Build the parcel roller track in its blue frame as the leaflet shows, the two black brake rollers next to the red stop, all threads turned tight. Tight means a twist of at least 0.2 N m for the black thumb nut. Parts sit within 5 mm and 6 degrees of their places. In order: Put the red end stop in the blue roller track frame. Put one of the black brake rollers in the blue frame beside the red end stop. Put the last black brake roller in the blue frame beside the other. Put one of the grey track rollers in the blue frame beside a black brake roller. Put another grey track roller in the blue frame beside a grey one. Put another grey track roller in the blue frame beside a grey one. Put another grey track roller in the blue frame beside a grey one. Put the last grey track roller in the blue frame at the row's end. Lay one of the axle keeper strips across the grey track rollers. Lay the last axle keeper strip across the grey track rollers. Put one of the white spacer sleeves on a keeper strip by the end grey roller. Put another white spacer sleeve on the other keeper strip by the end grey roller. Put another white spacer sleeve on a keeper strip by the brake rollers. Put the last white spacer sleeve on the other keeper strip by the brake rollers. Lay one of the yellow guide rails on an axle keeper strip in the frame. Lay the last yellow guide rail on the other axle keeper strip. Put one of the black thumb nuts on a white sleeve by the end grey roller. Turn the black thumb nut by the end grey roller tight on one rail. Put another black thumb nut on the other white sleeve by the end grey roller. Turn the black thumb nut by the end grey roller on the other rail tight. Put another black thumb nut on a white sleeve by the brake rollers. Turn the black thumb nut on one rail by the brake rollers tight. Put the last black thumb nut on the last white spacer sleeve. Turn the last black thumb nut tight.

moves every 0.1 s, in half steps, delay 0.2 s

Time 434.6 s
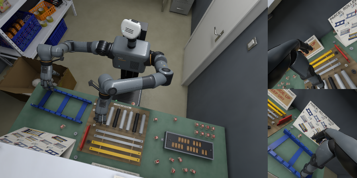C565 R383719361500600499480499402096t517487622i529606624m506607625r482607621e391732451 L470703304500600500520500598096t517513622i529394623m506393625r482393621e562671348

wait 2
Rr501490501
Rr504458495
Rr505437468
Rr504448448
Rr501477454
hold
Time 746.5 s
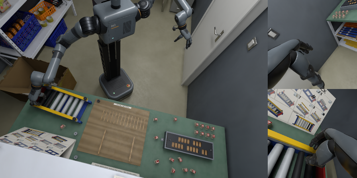C565 R350759340499600499447498415033t517522624i526572625m506572625r487540566e384718449 L626715458500600500417500555096t517513622i529394623m506393625r482393621e575648553

R609502517500474498500 L500500500
R609500515501472498500
R609500515501472498500
R609502515501472498500
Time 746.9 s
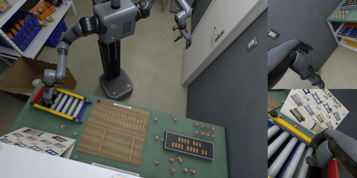C565 R374759343500600498465498407033t517522624i526572625m506572625r487540566e385718457 L626715458500600500417500555096t517513622i529394623m506393625r482393621e575648553

R607502515502472500500
R607500515500474500500
R609500515500474498500 L500500502
R609500515501472498500
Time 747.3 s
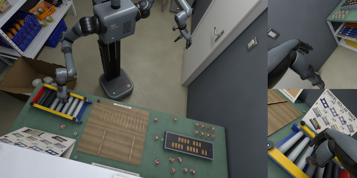C565 R397760346500600499485499401033t517522624i526572625m506572625r487540566e387719460 L626715458500600500417500555096t517513622i529394623m506393625r482393621e575648553

R607500515502472500500e498502484
R607502515500474500500e499504480
R604508514500474498500
R598518513501476498500
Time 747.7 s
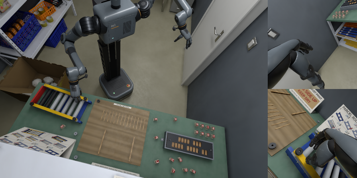C565 R420760349500600500505500400033t517522624i526572625m506572625r487540566e388720458 L626715458500600500417500555096t517513622i529394623m506393625r482393621e575648554

R585536512500478500500
R568554510500482500500
R546568510500488498500 L500500498
R526568506500494498500
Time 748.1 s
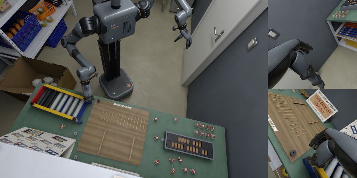C565 R441764352499600500522500403033t517522624i526572625m506572625r487540566e389723453 L626715458500600500417500555096t517513622i529394623m506393625r482393621e575648554

R511558503
R504538501500498498500
R500518500
R500504500 L500498502
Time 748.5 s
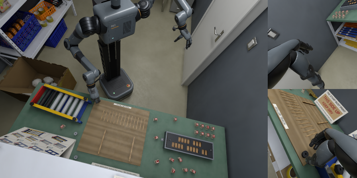C565 R448778353500600500528500404033t517522624i526572625m506572625r487540566e394727453 L626715458500600500417500555096t517513622i529394623m506393625r482393621e575648553

hold
hold
R501510498500500502500t500502500i500499500m500498499
R501522494500502502500t500506499i500497500m500496499r500500499
